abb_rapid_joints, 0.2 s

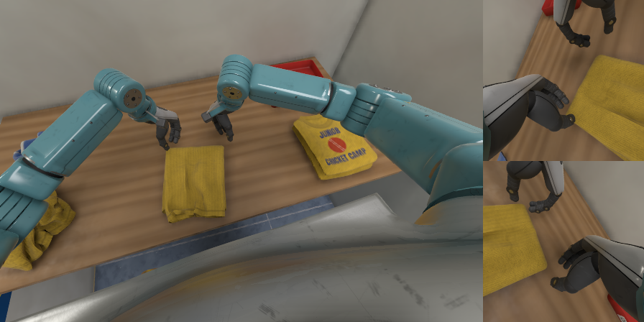R joints 62 26 -69 97 46 -84 47, 481 -87 79, -30 -8 -95, 92 26 -31, 32, tips 15 24 124, 21 71 126, 4 70 125. L joints 59 19 -60 84 49 -84 16, 505 83 72, -29 21 -94, -76 55 35, 24, tips 15 -28 123, 21 -67 125, 4 -68 125. Torso joints 328. Base. Head -18 61. Camera 123 -20 565, 45 -15 -88, -31 -95 0
T_ROB_R: MoveAbsJ [61.9,26.2,-68.8,96.7,46.4,-83.9,47.3], vmax, fine, tool0;
T_ROB_R: g_MoveTo 31.8;
T_ROB_R: Set_thumb [15.3,23.7,124.4];
T_ROB_R: Set_index [21.1,70.8,125.6];
T_ROB_R: Set_middle [4.1,70.2,125.3];
T_ROB_L: MoveAbsJ [59.4,19.5,-60.3,84.1,49.1,-83.9,16.3], vmax, fine, tool0;
T_ROB_L: g_MoveTo 24.4;
T_ROB_L: Set_thumb [15.4,-28.4,123.5];
T_ROB_L: Set_index [21.1,-67.4,124.6];
T_ROB_L: Set_middle [4.0,-68.2,124.6];
Set_torso [327.8];
Set_base [0.0,0.0,0.0];
Set_head [-18.1,61.4];

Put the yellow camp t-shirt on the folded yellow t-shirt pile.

T_ROB_R: MoveAbsJ [62.8,21.2,-69.2,90.8,46.9,-85.4,47.8], vmax, fine, tool0;
T_ROB_R: g_MoveTo 31.5;
T_ROB_R: Set_thumb [15.2,23.4,124.4];
T_ROB_R: Set_index [21.4,70.9,125.4];
T_ROB_R: Set_middle [4.1,70.1,124.8];
T_ROB_L: MoveAbsJ [60.6,17.6,-60.7,80.2,49.8,-84.1,14.2], vmax, fine, tool0;
T_ROB_L: g_MoveTo 32.5;
T_ROB_L: Set_thumb [15.4,-22.8,124.3];
T_ROB_L: Set_index [21.1,-70.6,125.5];
T_ROB_L: Set_middle [4.5,-70.3,125.1];
Set_base [0.0,0.2,0.0];
